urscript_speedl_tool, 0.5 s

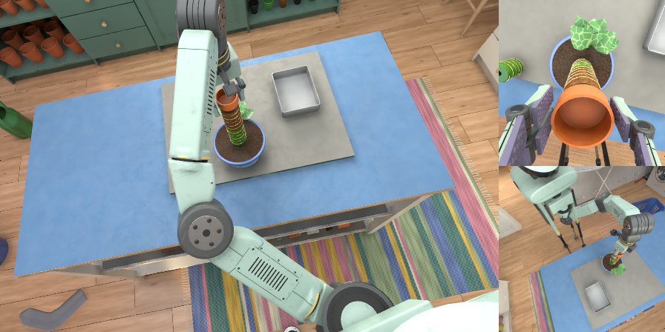R -116 605 429, 0 100 0, 91 0 42, 61. Base. Camera 899, -9 92 38, 99 10 0

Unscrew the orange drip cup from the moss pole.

speedl(in_tool([0.000, 0.000, 0.000, 0.00, 0.00, 0.47]), a=5)
rq_move(155)
set_base([0.000, 0.000, 0.000])
